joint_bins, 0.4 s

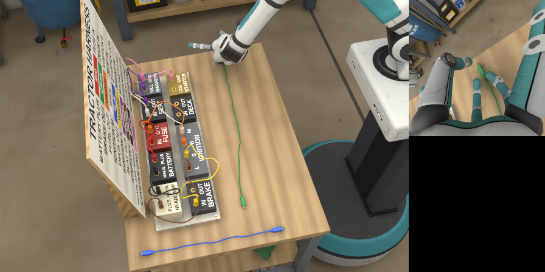R joints 19 41 111 -80 42 -41, 518 -336 52, 0 -70 -71, -1 71 -70, 39, tips 0 -28 147, 112 -36 129, 16 22 147, -16 22 146, -111 -37 130. Torso joints 745. Base. Camera 732 747 1171, -6 -55 -84, -98 18 -5

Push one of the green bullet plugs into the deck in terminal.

128 129 128 127 128 129 64 128 128 128 128 128 128 128 128 128 128 128 128 128 128 128 128 128 128 128
